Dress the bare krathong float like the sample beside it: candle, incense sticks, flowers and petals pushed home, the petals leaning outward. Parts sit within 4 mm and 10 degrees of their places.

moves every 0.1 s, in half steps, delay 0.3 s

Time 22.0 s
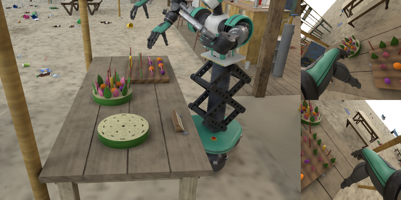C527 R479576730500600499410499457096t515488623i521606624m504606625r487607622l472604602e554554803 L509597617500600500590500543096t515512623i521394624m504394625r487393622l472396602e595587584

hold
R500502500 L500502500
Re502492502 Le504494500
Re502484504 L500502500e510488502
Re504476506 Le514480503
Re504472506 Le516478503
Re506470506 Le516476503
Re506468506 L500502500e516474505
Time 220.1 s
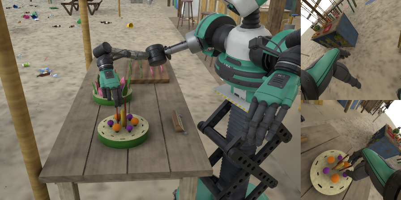C527 R462623484505600500533498405024t515528624i524567625m506568625r490541566l478539560e505596561 L562583377500600500573500569096t515512623i521394624m504394625r487393622l472396602e663557393

hold
hold
hold
hold
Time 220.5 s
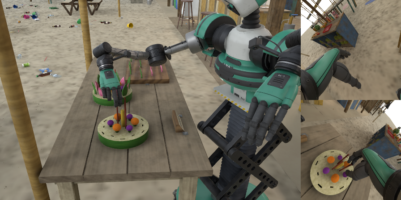C527 R462623484505600500533498405022t515528624i524565625m506565625r490541566l478539560e505596561 L562583377500600500573500569096t515512623i521394624m504394625r487393622l472396602e663557393

R500480500502502500500
R502460500502504500500
R504452504500514504500
R506460508502526508500
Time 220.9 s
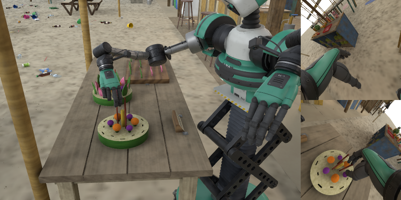C527 R462623484505600500533498405022t515528624i524565625m506565625r490541566l478539560e505596561 L562583377500600500573500569096t515512623i521394624m504394625r487393622l472396602e663557393

R507464516504534510500
R511468522504534508500
R513472526504534508500
R513478526504530508500
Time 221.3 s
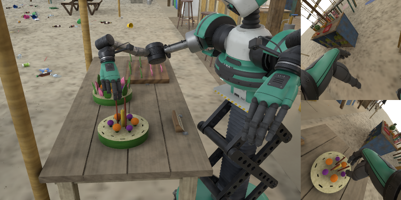C527 R462615484503600501522500403022t515528624i524565625m506565625r490541566l478539560e505594564 L562584377500600500573500569096t515512623i521394624m504394625r487393622l472396602e663557393

R509488516502518506500
R504496506
hold
hold
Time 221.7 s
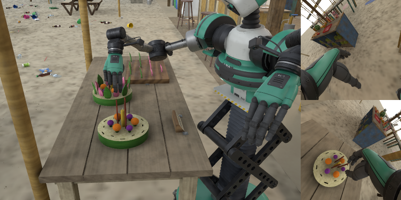C527 R465609490497600504498504400022t515528624i524565625m506565625r490541566l478539560e507593574 L562583377500600500573500569096t515512623i521394624m504394625r487393622l472396602e663557393

R500498500
hold
R500498502
hold
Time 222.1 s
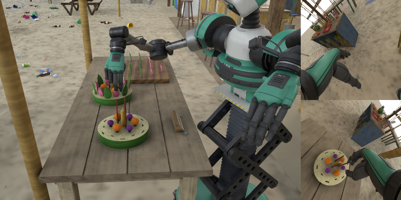C527 R465608490496600504495504400022t515528624i524565625m506565625r490541566l478539560e508593575 L562584377500600500573500569096t515512623i521394624m504394625r487393622l472396602e663557393

R500500502500502500500
hold
hold
R500498500 B500499499
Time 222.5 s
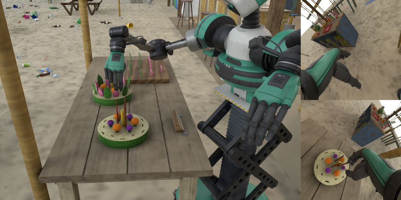C527 R465608491496600504495504400022t515528624i524565625m506565625r490541566l478539560e508593575 L562583377500600500573500569096t515512623i521394624m504394625r487393622l472396602e663557393

B500495495
B499486486
B499476475
B498467464
B497459455
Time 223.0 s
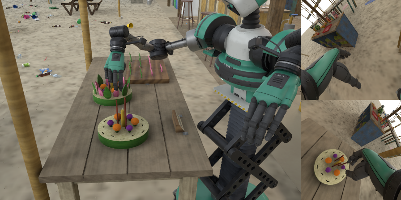C527 R465608492496600505494504400022t515528624i524565625m506565625r490541566l478539560e508593576 L562584377500600500573500568096t515512623i521394624m504394625r487393622l472396602e662557394

B496452448
B496447443
B495443438
B495441435
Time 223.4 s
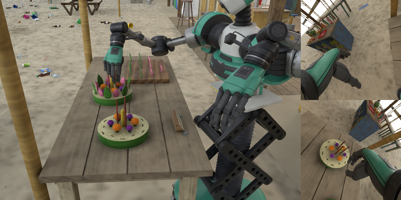C527 R460608518496600505484505401022t515528624i524565625m506565625r490541566l478539560e511593598 L545584394500600500579500561096t515512623i521394624m504394625r487393622l472396602e647557401

B495440434
B495442436
B495444439
B496449444
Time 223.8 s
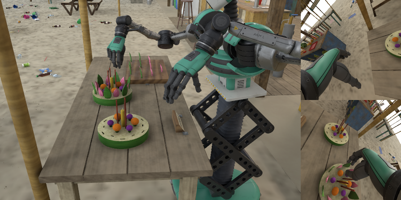C527 R458608566497600506467504406022t515528624i524565625m506565625r490541566l478539560e523593636 L519584430500600500589500545096t515512623i521394624m504394625r487393622l472396602e621557417

B497455451
B497462459
B498470468
B499480477
